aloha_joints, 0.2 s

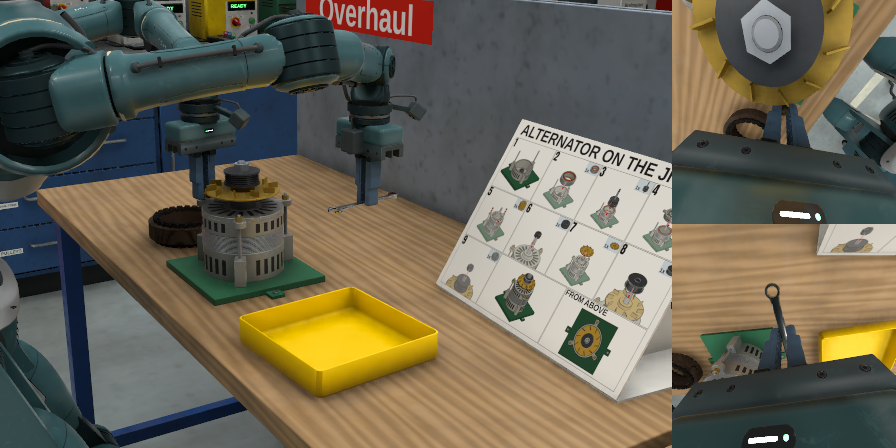R joints 100 18 -109 69 -75 79 -144, 557 -98 148, -1 0 -100, 20 -98 0, 9. L joints 101 33 -105 123 -87 77 -165, 345 88 135, 0 0 -100, -96 -28 0, 9. Torso joints 407. Base. Camera -105 -1289 547, 43 85 -31, 89 -45 1
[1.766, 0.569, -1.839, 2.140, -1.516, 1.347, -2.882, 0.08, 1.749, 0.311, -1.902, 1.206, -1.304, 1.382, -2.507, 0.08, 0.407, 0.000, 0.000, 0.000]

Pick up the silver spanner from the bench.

[1.764, 0.571, -1.841, 2.143, -1.515, 1.348, -2.882, 0.17, 1.749, 0.311, -1.902, 1.207, -1.304, 1.383, -2.507, 0.00, 0.406, 0.000, 0.000, 0.000]
